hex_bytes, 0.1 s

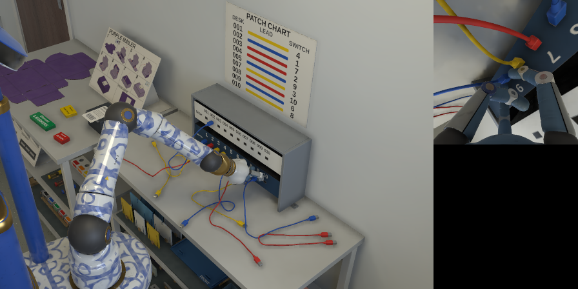R 136 1203 1431, 62 65 44, 49 -75 44, 27, tips 0 28 102, 17 4 142, -19 6 143. Base. Camera 1291, 0 59 80, 100 0 0

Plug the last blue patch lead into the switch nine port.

800800800800800800D1380080080081180B803800800800800800800
